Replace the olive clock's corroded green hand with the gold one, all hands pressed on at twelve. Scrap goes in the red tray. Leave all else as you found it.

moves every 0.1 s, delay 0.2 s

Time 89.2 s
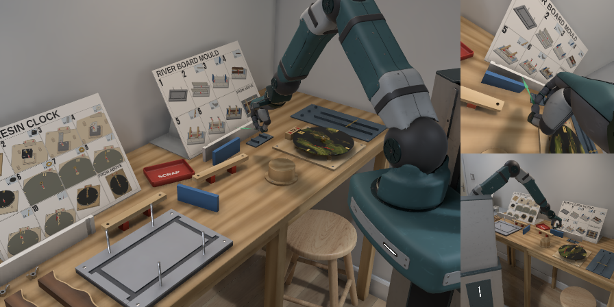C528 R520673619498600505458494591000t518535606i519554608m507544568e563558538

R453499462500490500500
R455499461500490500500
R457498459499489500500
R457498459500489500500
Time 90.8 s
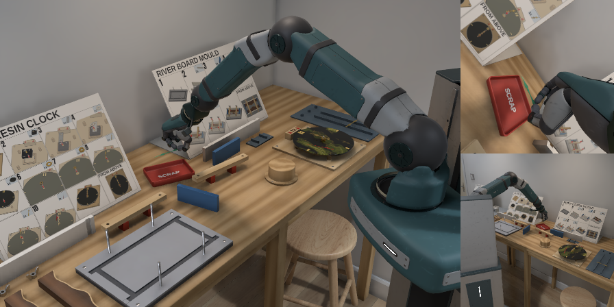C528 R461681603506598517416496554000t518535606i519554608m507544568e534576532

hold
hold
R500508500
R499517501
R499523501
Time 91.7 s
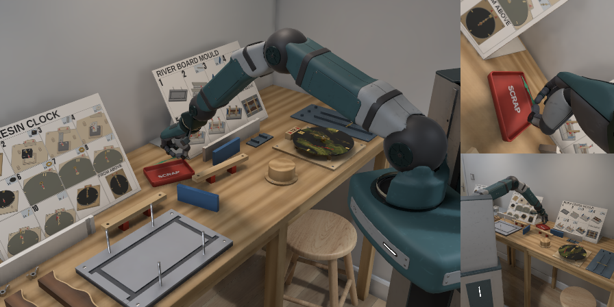C528 R460690605507598517415496553000t518535606i519554608m507544568e532584534

R500510500t500501500
R500506500i500499500
Rt500499500i500501500
Rt500496501i500504500
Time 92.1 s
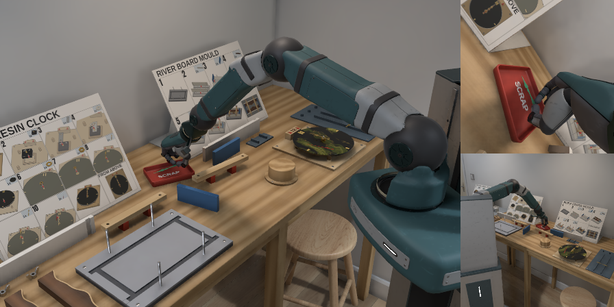C528 R460696605507598517415496553000t518535606i519554608m507544568e531589535

Rt500494501i499506500
Rt499492502i498514499m500500502
Rt499496500i498514499m500499503
Ri499511499m500499504
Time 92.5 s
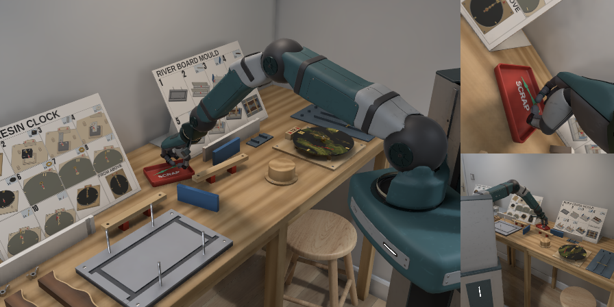C528 R460697605506598517415496553004t518531607i519557608m507544568e531589535

Rt500500499i499506499m500500504
hold
Ri500499500
hold
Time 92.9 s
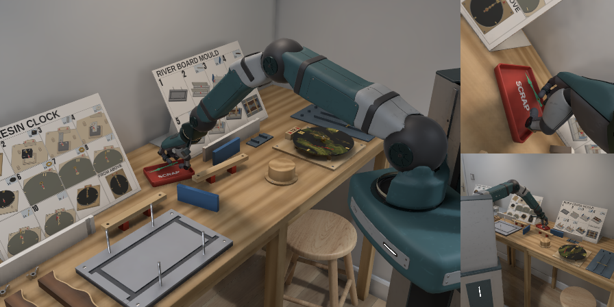C528 R460697605506598517415496553015t517527607i517572607m507543573e531589535

Ri500497501
Ri500497501
R500494500i500497500
R500483500i500497500
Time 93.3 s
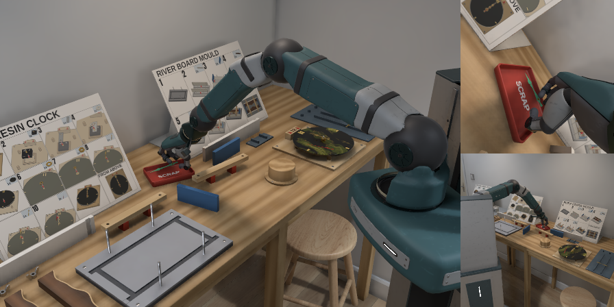C528 R460697605506598517415496553015t517527607i517571607m507543574e531589535

R503471497
R509462492499502501500
R518461483497506503500
R528467472495509505500
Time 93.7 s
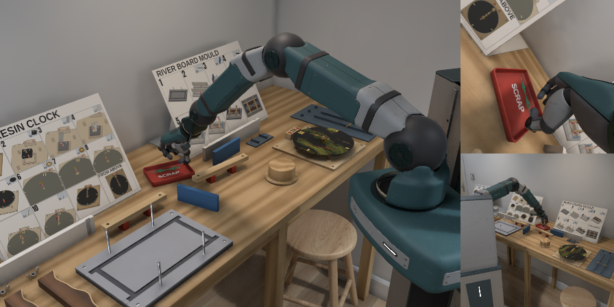C528 R460690604506598517415496553013t517527607i517567608m507543574e532584534

R537475466493511506500t501504500i501495500
R543480467492513506500
R545485482493514506500t500503500
R545491507495515504500t500498500i500499500
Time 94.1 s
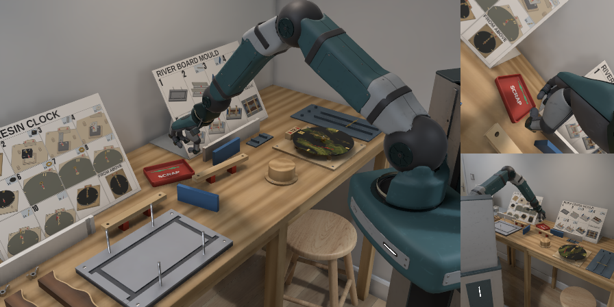C528 R471677594501599511422494562012t517528607i517566608m507543574e539564528

R544497529497514502500t500500499i500498499m500500498
R540502542498512500500t500499500i500499500m499500500
R539503546499511500500t500501499i500498499m500500499
R540503546500511500500i499500500m500500501
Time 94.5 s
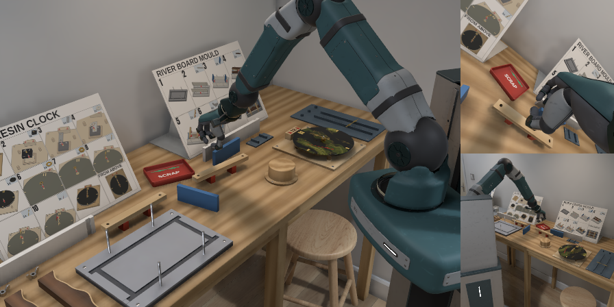C528 R488672594496600505437494577008t518529606i518562608m507543574e548555527

R542503544500510500500t500502500i500501500
R544503543501510500500
R545504541501510500500
R547503539500510500500
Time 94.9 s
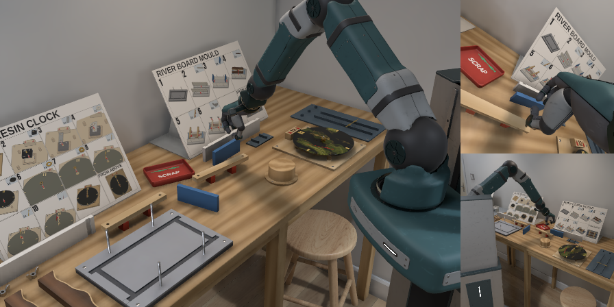C528 R504674613497600504450494586007t518531606i518561607m506543574e555559535

R549503537500510499500
R550502536501510500500
R551503533501510500500
R552503531500510500500
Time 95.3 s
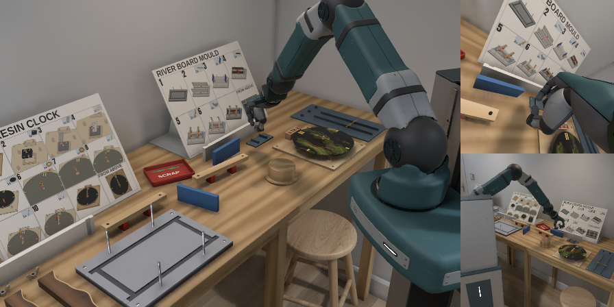C528 R522675629497600505463495593006t518532606i518562607m506543574e562563542

R553503529500509499500
R553503527500509500500
R551503524501509500500
R548502521501508500500
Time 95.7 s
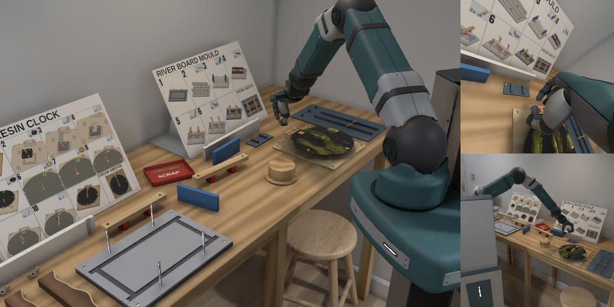C528 R543676642498600505476495597006t518532606i518562607m506543574e571567548

R543502517500507500500
R537502513500506500500
R532501511500505500500
R527501509500504500500
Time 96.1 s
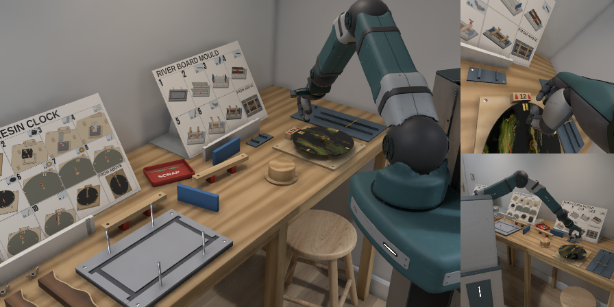C528 R562678651499600505487495599006t518532606i518562607m506543574e579571552

R519501506
R510500503501501500500
hold
hold
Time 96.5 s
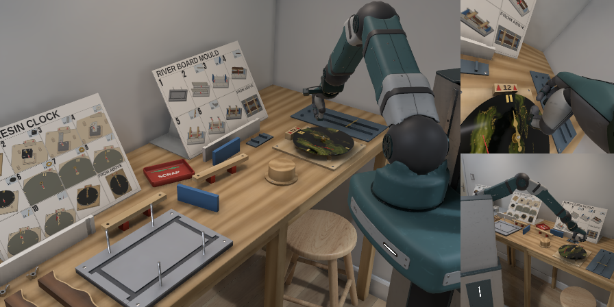C528 R573678654499600505493495600006t518532606i518562607m506543574e584573553

hold
B498500501
B492500504
B482500508
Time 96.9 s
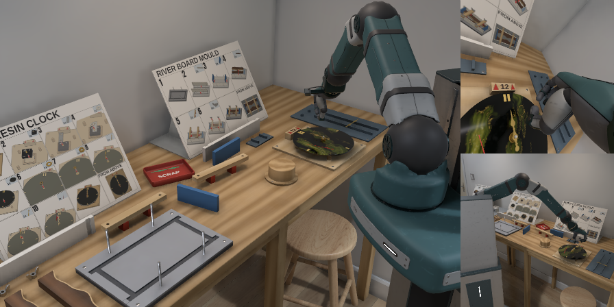C528 R574678655499600506494494600006t518532606i518562607m506543574e584573553

B472500513
B462499518
B453499523
R499500500 B445499525
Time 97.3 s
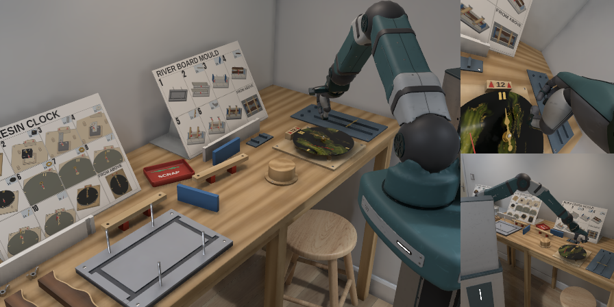C528 R577678656499600506491494599006t518532606i518562607m506543574e589573555

B439499527
B434498531
B430498533
B428498533
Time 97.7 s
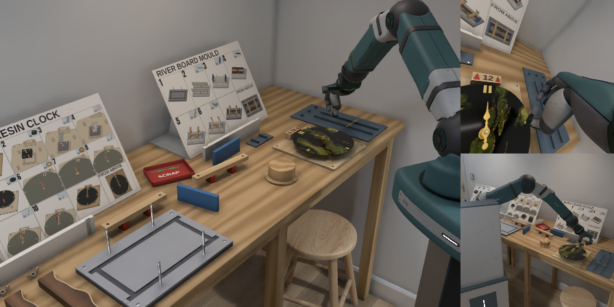C528 R586678662499600506484494599006t518532606i518562607m506543574e604573561

B428498533
B429498533
B432498531
B435498530
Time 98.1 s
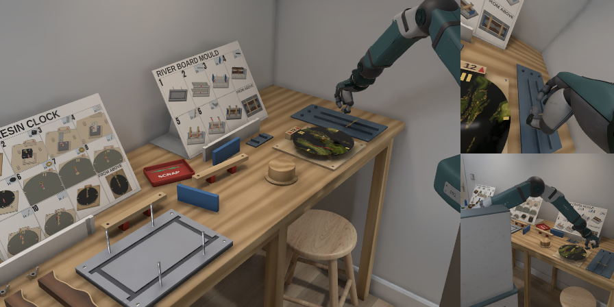C528 R596678669498600506474494596006t518532606i518562607m506543574e624573571

B441498527
B448498523
B456499519
R499500499 B465499515
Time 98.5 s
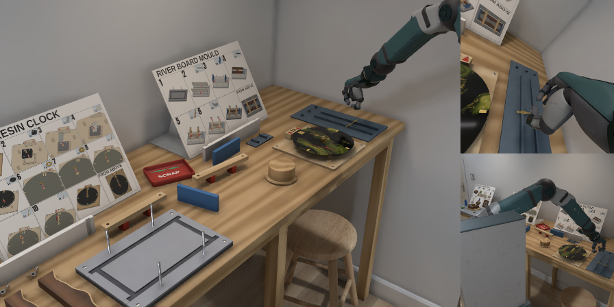C528 R605678677497600505466494594006t518532606i518562607m506543574e642573581

R501500500 B475499511
B485499506
hold
R499500499
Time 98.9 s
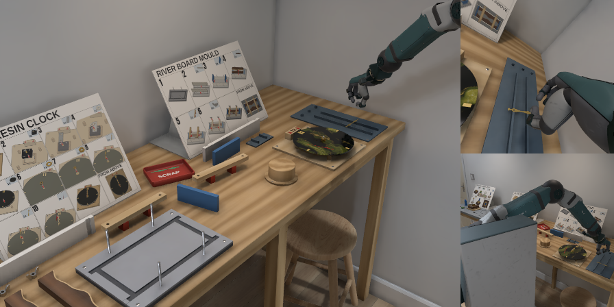C528 R610678681497600505462494592006t518532606i518562607m506543574e651573588

hold
hold
hold
B500500500
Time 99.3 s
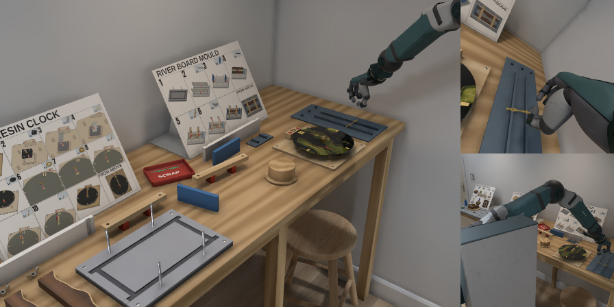C528 R610678681497600505463494593006t518532606i518562607m506543574e652573589

hold
hold
hold
hold
R497510500
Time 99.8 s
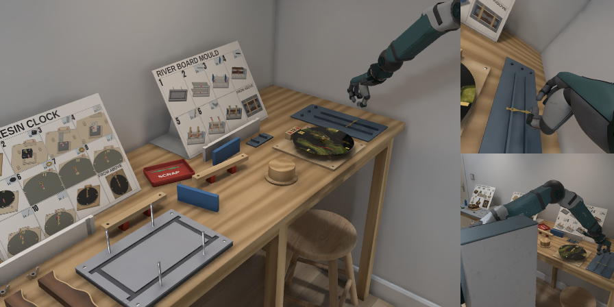C528 R610678681497600505463494593006t518532606i518562607m506543574e652573589

R494520499500499500500
R492528499
R491530499500498500500
R492528499
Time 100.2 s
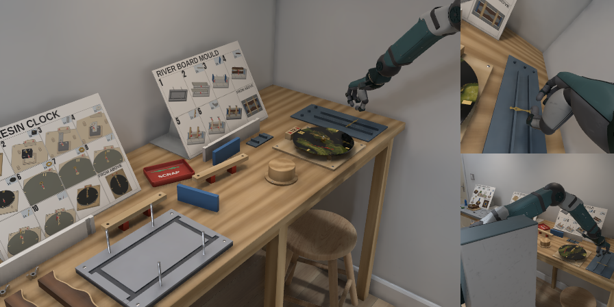C528 R609683681497600505462494592006t518532606i518562607m506543574e651576590

R494524499500499500500
R496518500500499500500
R498514500
R500509500
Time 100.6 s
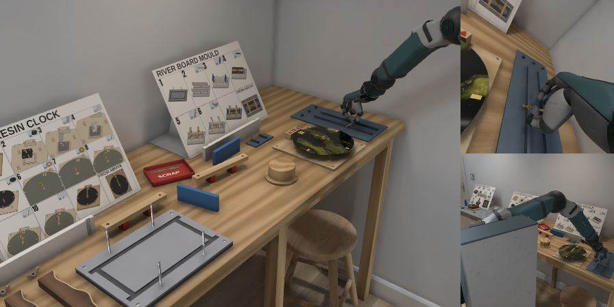C528 R606694681498600505460495592006t518532606i518562607m506543574e649585592

R500507500
R500504500
hold
R500501500
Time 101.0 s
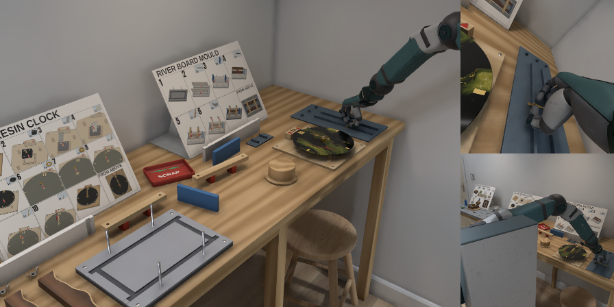C528 R605698681498600505460495591006t518532606i518562607m506543574e648588593

R500502500t500504500i500496500
hold
Ri500495500
Rt500502500i500495500
Rt500502501
